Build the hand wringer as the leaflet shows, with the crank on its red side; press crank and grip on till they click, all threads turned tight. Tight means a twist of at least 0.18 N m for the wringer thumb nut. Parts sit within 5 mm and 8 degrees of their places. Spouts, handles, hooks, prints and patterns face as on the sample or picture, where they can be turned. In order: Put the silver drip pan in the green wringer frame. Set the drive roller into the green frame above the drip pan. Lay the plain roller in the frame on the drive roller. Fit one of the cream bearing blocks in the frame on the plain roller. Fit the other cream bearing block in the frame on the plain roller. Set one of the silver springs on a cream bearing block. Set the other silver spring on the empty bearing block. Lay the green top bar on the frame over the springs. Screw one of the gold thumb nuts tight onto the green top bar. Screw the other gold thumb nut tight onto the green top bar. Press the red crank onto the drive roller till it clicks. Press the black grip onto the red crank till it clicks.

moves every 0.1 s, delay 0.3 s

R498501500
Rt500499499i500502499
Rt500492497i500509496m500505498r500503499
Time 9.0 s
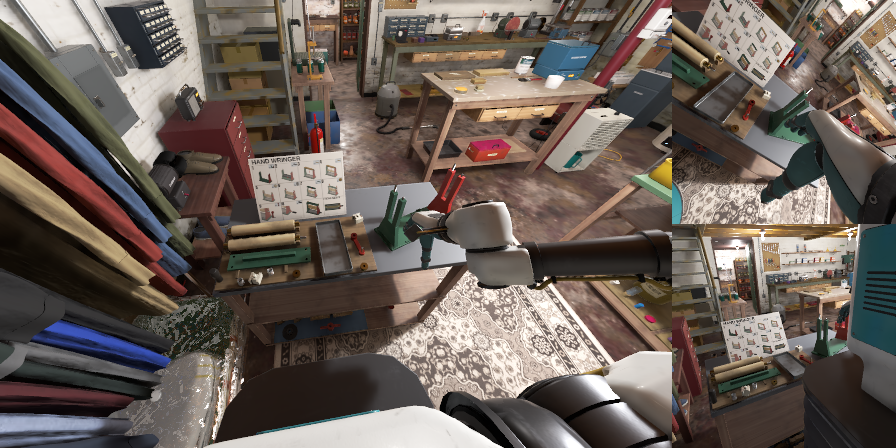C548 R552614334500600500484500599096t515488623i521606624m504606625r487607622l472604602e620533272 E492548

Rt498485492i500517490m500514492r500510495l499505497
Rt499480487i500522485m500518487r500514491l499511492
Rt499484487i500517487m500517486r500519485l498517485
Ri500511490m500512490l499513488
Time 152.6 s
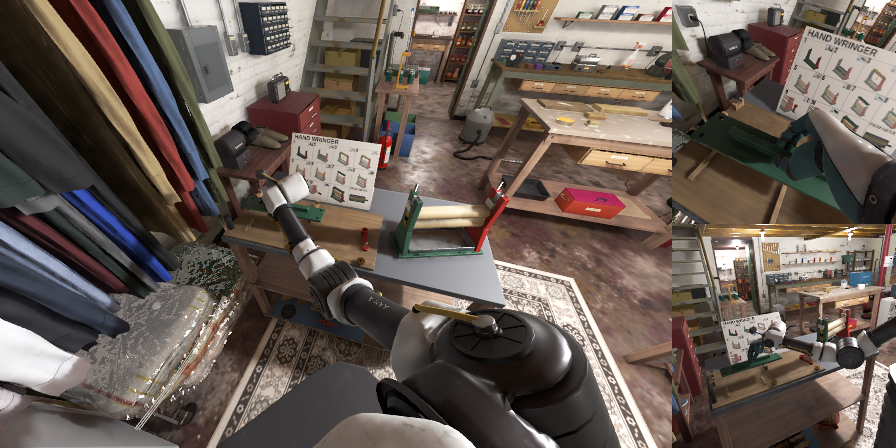C545 R455633409459591509514496599008t515536624i522559625m505558625r490543556l478542551e504607307 E465543

R524460511503489498500t504526489i498487495
R518469508503492498500t504524490m499488494
R512479504502495499500i498488496
R506488500t503523491i497489496
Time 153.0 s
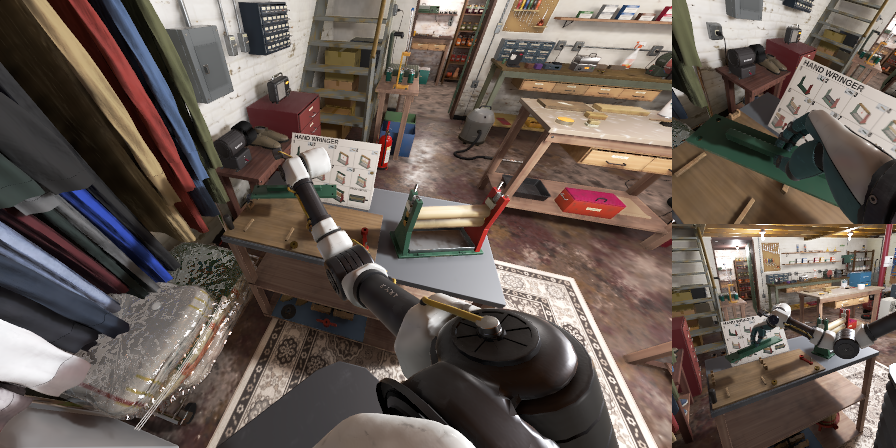C545 R466617415461592506495491599008t515536624i523559625m507558625r490543556l478542551e513603315 E465543

R502493499500499500500t503522491m499489494
Rt504521492i498490496
Rm499490495
Rt503522492m498489495
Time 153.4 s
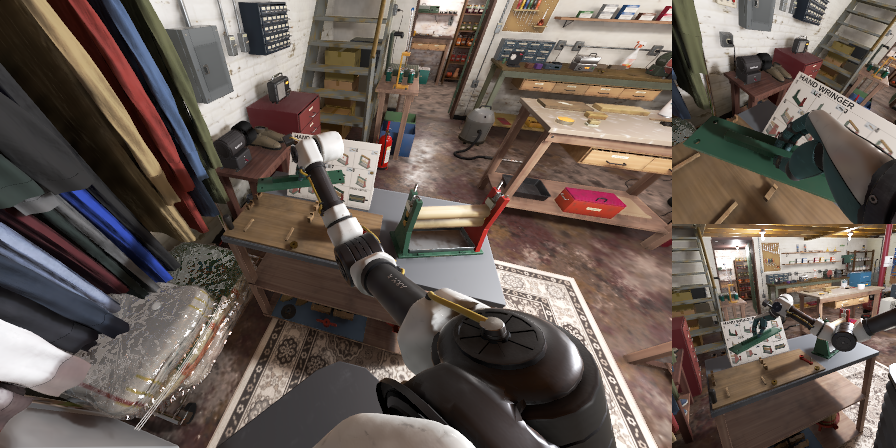C545 R471609418462592505487489599008t515535624i523558625m507559625r490543556l478542551e517599320 E465543

Rt503523491
hold
R501495497
hold
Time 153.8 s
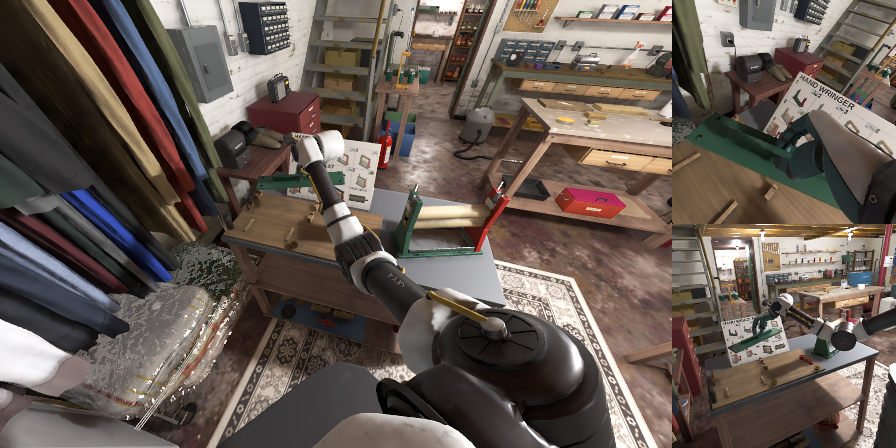C545 R471609418462592505486489599009t515535624i523559625m507558625r490543556l478542551e517599320 E465543

hold
hold
B499499499
B497495498
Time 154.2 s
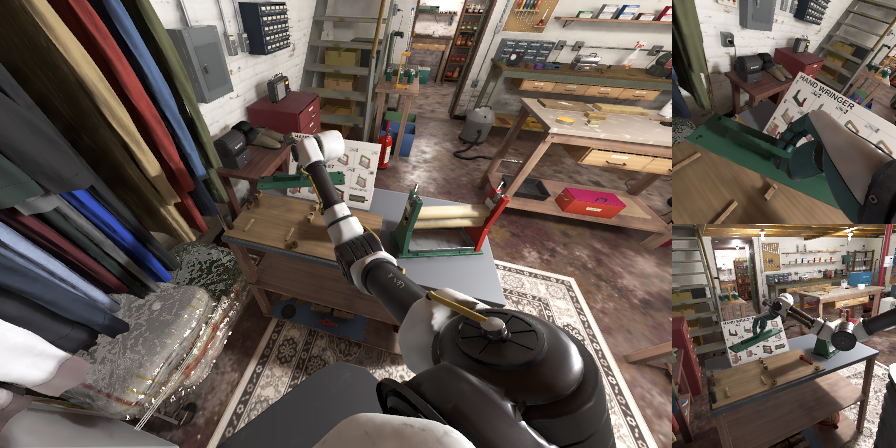C545 R472609417462592505487489599008t515535624i523559625m505558625r490543556l478542551e517599320 E465543

B493489496
B489482493
R505496498 B486477490
Rt504522491 B483473488
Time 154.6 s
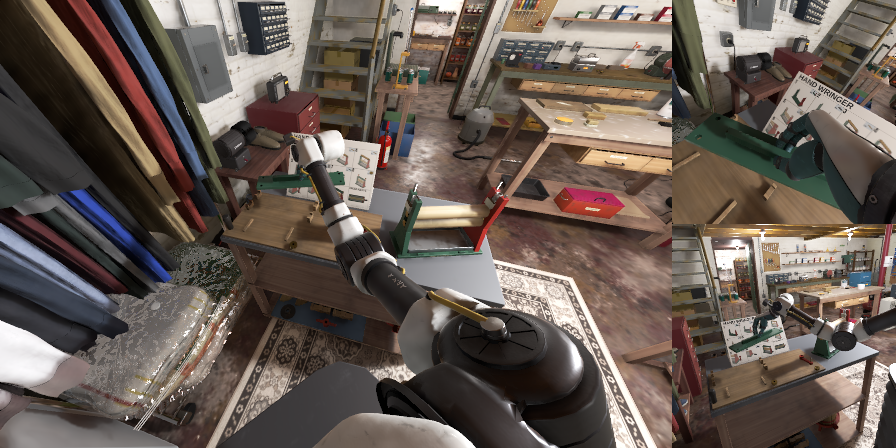C545 R472609417462593505487489599009t515535624i523559625m505558625r490543556l478542551e518599320 E465543

B481469487
B479466486
B477464484
B476462483
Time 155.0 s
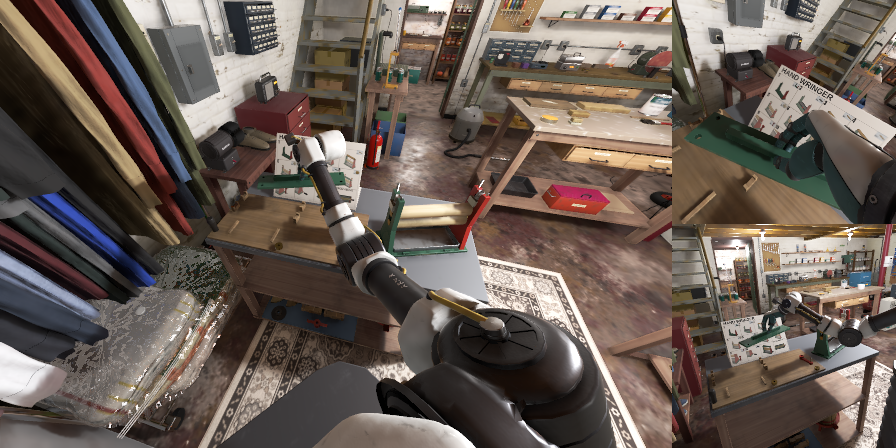C545 R473609418462592505487489599009t515535624i523559625m505558625r490543556l478542551e518599320 E465543

B476461484
Rt504523491m500489494 B476461484
B477463484
B478465485
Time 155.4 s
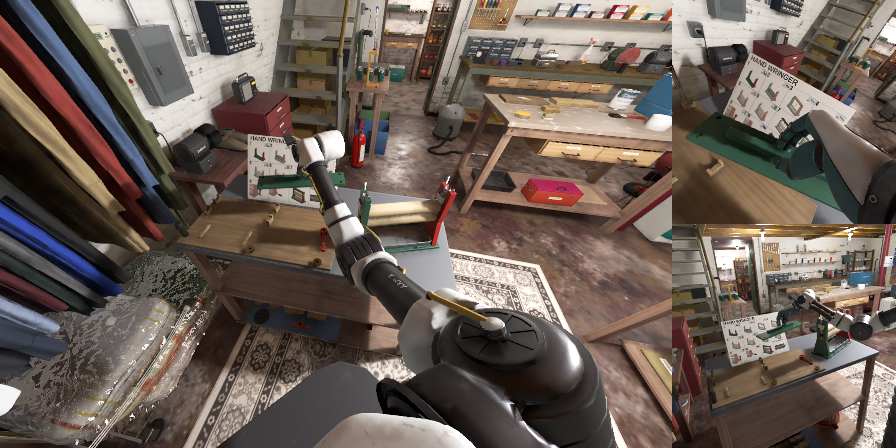C545 R472609417462592505487489599008t515535624i523559625m505558625r490543556l478542551e517599320 E465543

B480468486
B483472488
B485476490
B488481492
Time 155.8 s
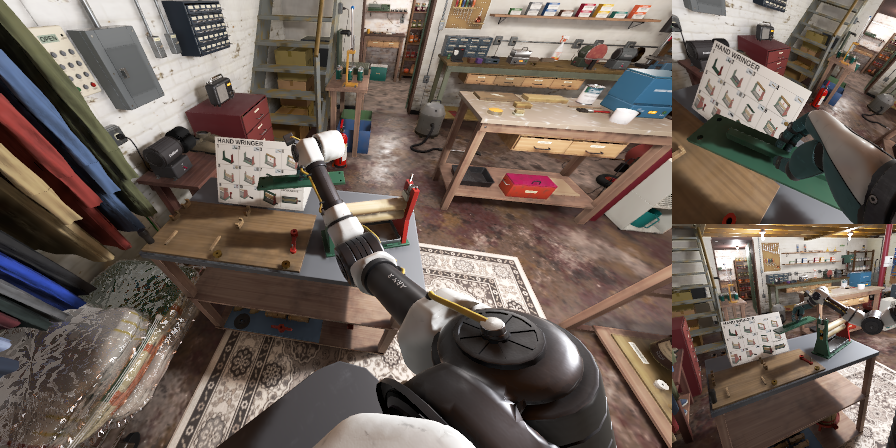C545 R471609417462592505487489599008t515535624i523559625m506558625r490543556l478542551e516599320 E465543

B492486494
B496492497
hold
hold
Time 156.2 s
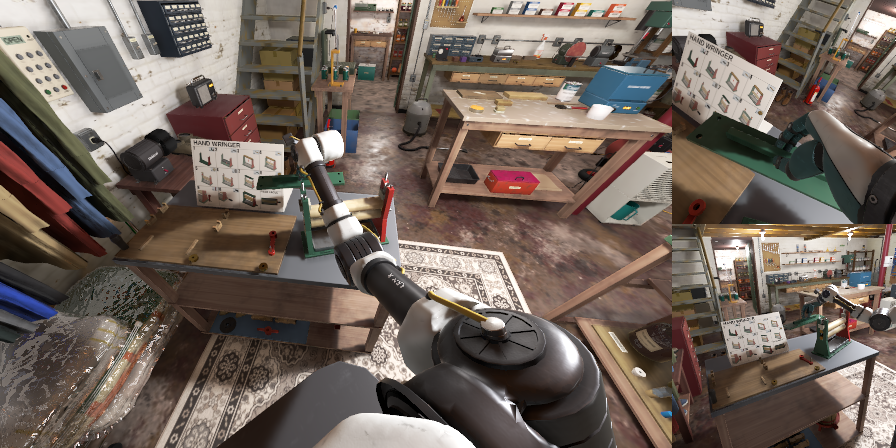C545 R471609418462592505487489599008t515535624i523559625m506558625r490543556l478542551e517599320 E465543

hold
hold
hold
hold
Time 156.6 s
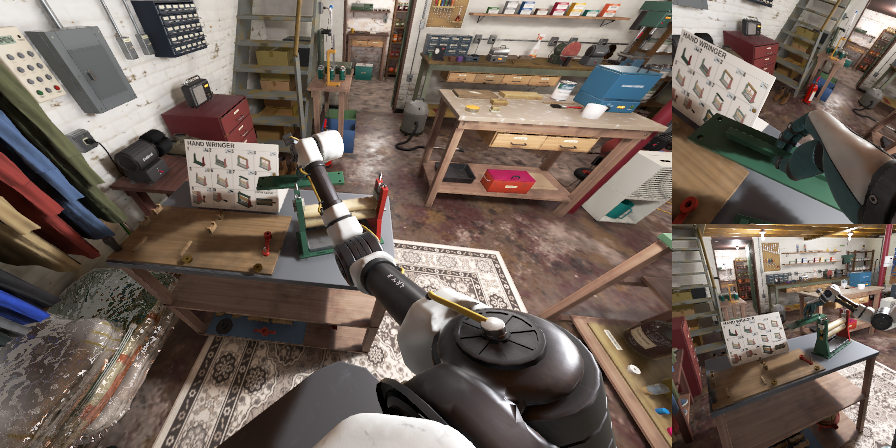C545 R471609417462592505486489599008t515535624i523559625m506558625r490543556l478542551e516599320 E465543

hold
hold
hold
R504490493501501498500
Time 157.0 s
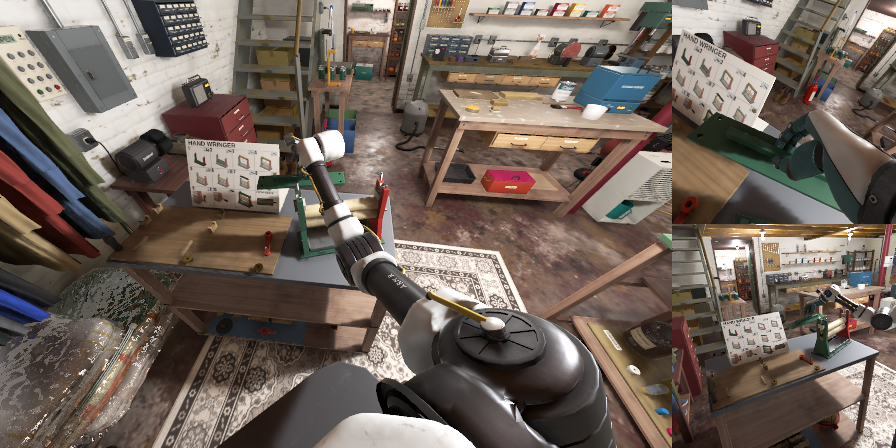C545 R472609417462592505487489599008t515535624i523559625m506558625r490543556l478542551e517599320 E465543

R509483489503502496500
R519474484504503496500
R527468483505503498500
R536463486505502504500
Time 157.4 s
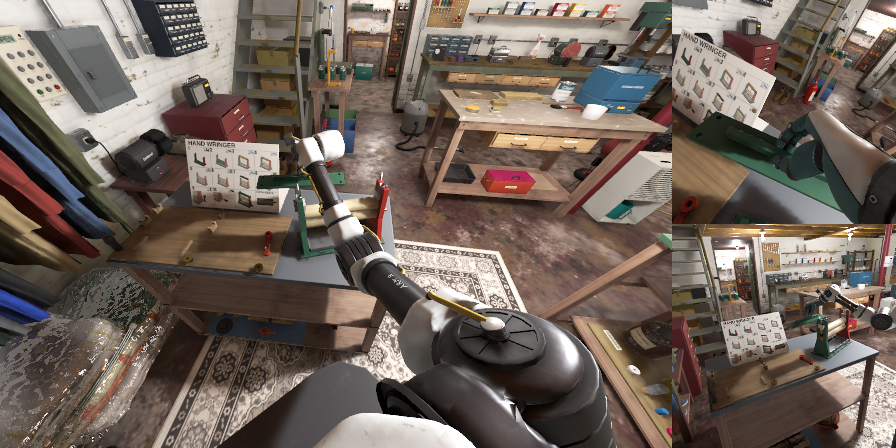C545 R472609417463593505487489599008t515535624i523559625m506558625r490543556l478542551e517599319 E465543

R540460488504500508500
R539457486502496509500
R535457481500493507500t502524491i499489496m500489494
R535467475498492503500
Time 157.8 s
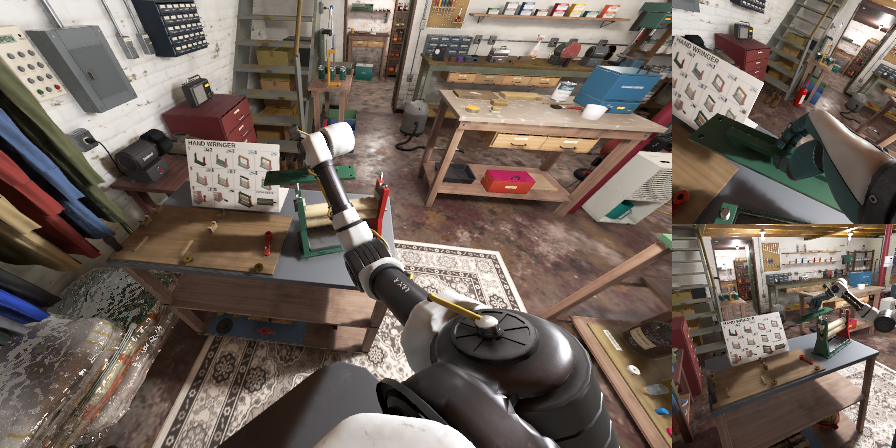C545 R480600413466593511490484598008t515535624i523559625m506558625r490543556l478542551e524603319 E465543

R538481470496493500500
R534498467492495498500
R527509468489497498500t503522492i498491497
R516512474489499499500
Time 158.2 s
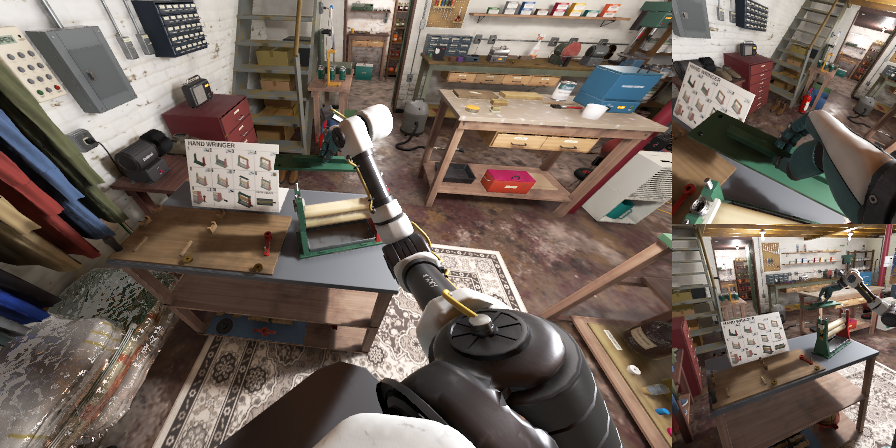C545 R496584406455589510485482597008t515534625i523558625m506557625r490543556l478542551e547600322 E465543

R509510482492500500500t504520492i499493497m499490494
R503504490495500500500t504520493
Rt504519493i499494497m499491495
Rt504521492i499492497m499490495
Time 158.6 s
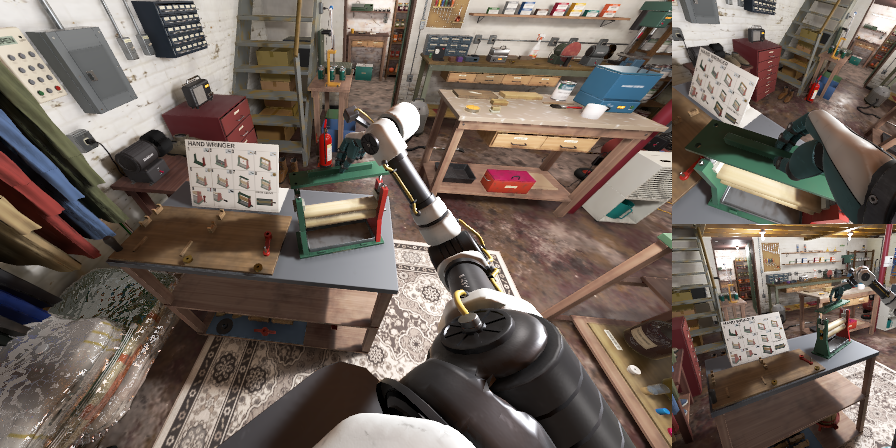C545 R506587395457590497481494598009t514534625i523558625m507558625r490543556l478542551e569595318 E465543

Rt504524491i499491497m499489494
Rt505526489i498489496m499487493
hold
Ri498489496
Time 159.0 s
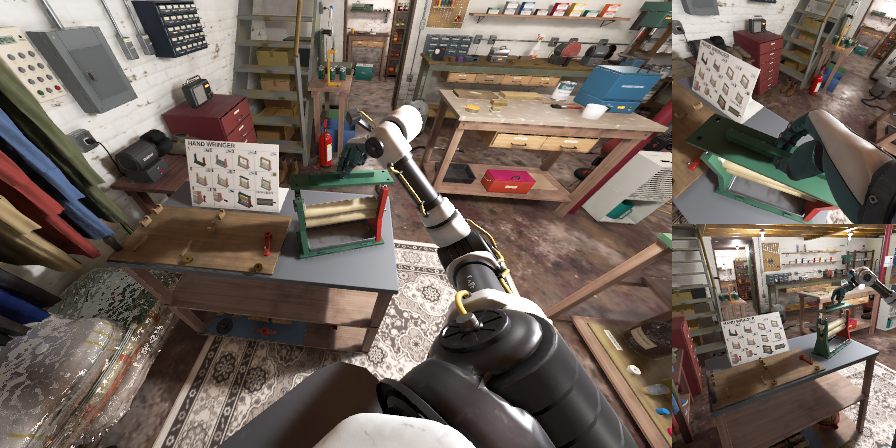C545 R507589392457590493481499598009t515534625i523558625m506558625r490543556l478542551e572594317 E465543

Rt505525490
hold
hold
Rt504524491i499489496
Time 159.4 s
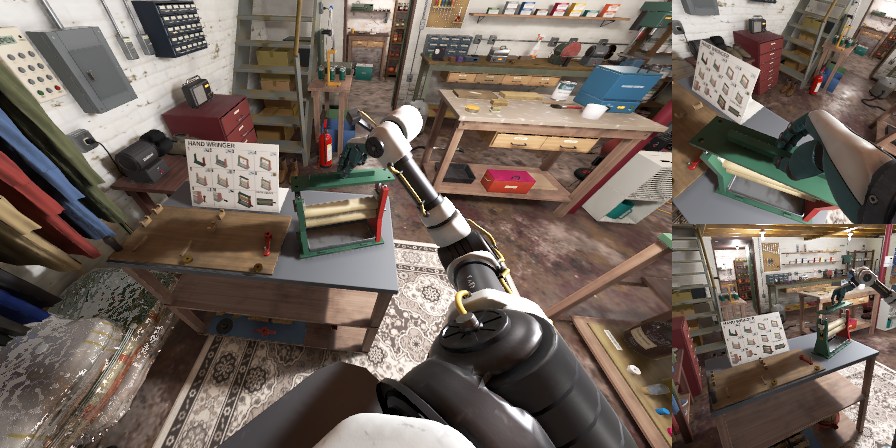C545 R507589392457590493481499598008t515535624i523559625m506558625r490543556l478542551e572593317 E465543

hold
Rt504523491i498490496m500488494
Rt504522492m500489494
Rt504521492i498491497
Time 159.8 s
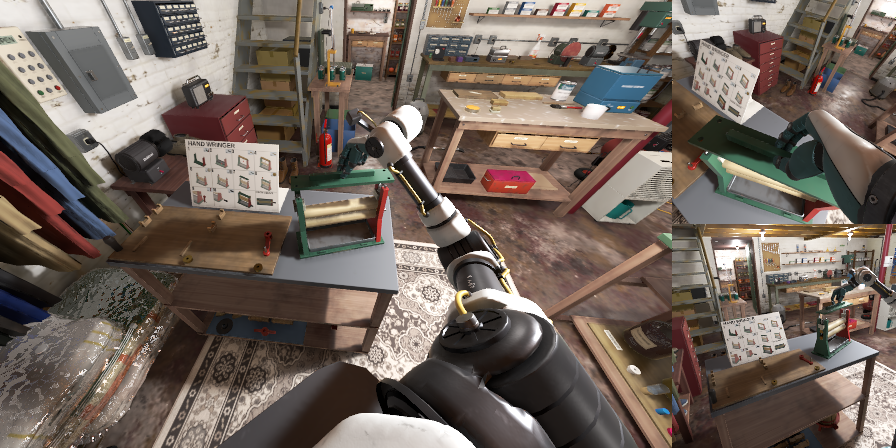C545 R507589392457590493481499598008t515535625i523558625m506558625r490543556l478542551e572593317 E465543

Ri499492497
Rt504520492m499490494
hold
hold
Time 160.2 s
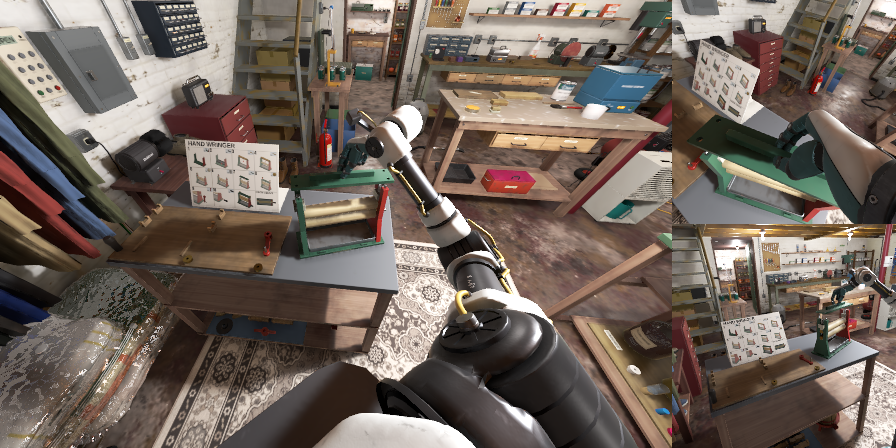C545 R507589392457590493481499598009t515535625i523558625m507558625r490543556l478542551e572593317 E465543

R501496499501499500500t504523491i499490496m499489494
R501497499501497500500t504526489i499489495m499487493
R501497499501496500500t505527489i498488495
R500497499501496500500t505528489m499486493
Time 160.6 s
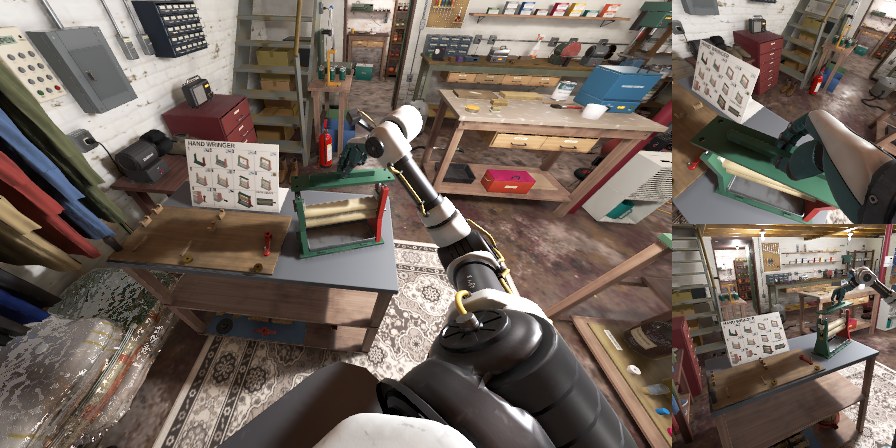C545 R507589392457590493481499598009t515535625i523559625m506558625r490543556l478542551e572593317 E465543

R500496499501496500500t505529487i498487495
R500496499501497500500m499485492
Rt505527488i498487495m499486492
Rt504526490i498488496m500487493
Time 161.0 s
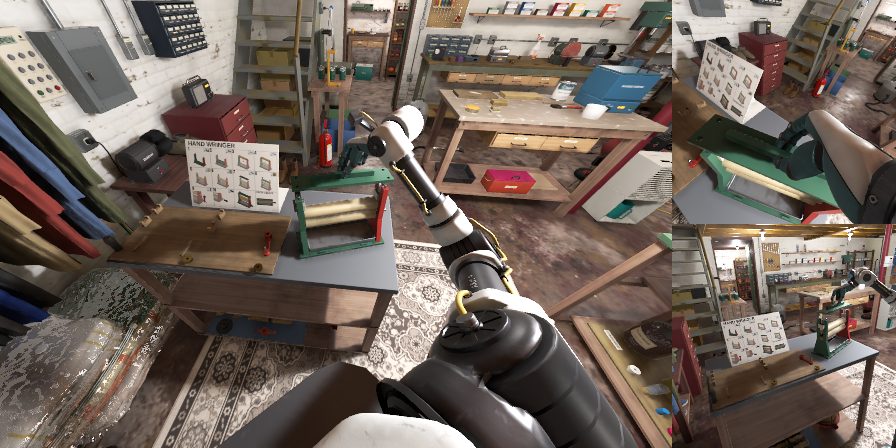C545 R508589393457590492477498597008t515535625i523558625m506558625r490543556l478542551e573593317 E465543

hold
Rt505524490i499489496
Rt504522491i499490496m498489494
Rt503519493i499492497m498490495
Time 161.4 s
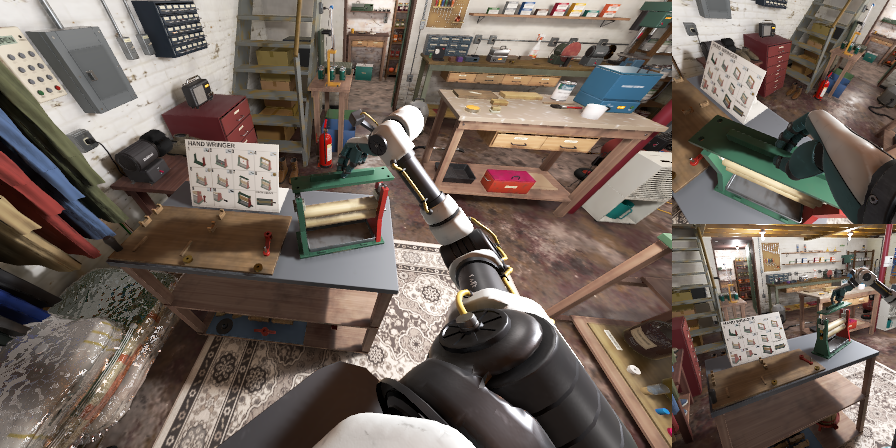C545 R508589393458590491474497596008t515535625i523559625m505558625r490543556l478542551e573592317 E465543

Rt503517494i498493498m499491496
Rt504517494
hold
R500498499t504516494i499493497m499491495
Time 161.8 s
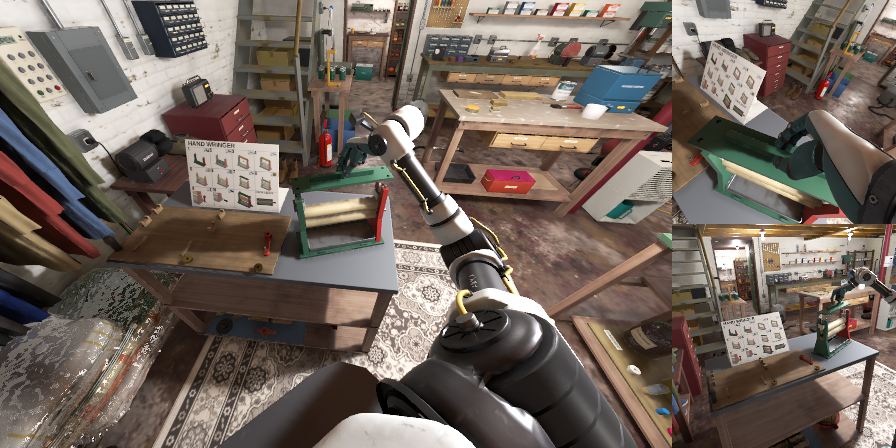C545 R508589393458590491474497596009t515534625i524558625m506558625r490543556l478542551e573592317 E465543

R500501499499500500500t503515495i500494497m499492495
R500504499i500494498m499492496
R500507498t504519493i499493497m499491495
R500509498t505525490i498490496m499489494
